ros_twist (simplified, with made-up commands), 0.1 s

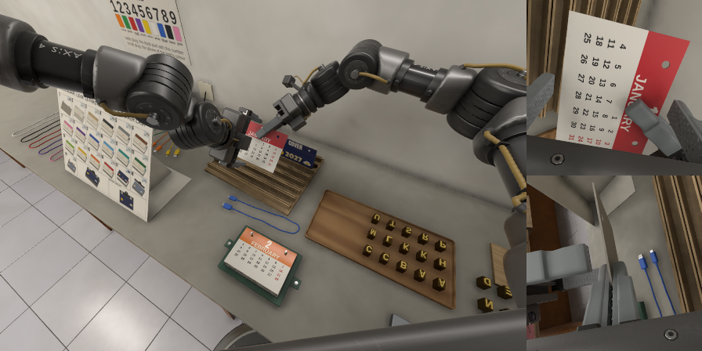R 588 -55 211, -10 80 -59, 56 -44 -70, 1. L 568 -19 205, 57 -44 -70, 55 -43 72, 110. Base. Head -6 50. Camera 127 -9 585, 64 -7 -76, -11 -99 0

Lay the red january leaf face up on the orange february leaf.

right_twist: {linear: {x: 0.000, y: 0.000, z: 0.000}, angular: {x: 0.00, y: 0.00, z: 0.00}}
right_gripper: {position: 0.000}
left_twist: {linear: {x: 0.024, y: -0.016, z: -0.024}, angular: {x: 0.01, y: 0.04, z: -0.05}}
left_gripper: {position: 0.110}
cmd_vel: {linear: {x: 0.000, y: 0.000}, angular: {z: 0.00}}
head: {pan: 0.00, tilt: 0.00}
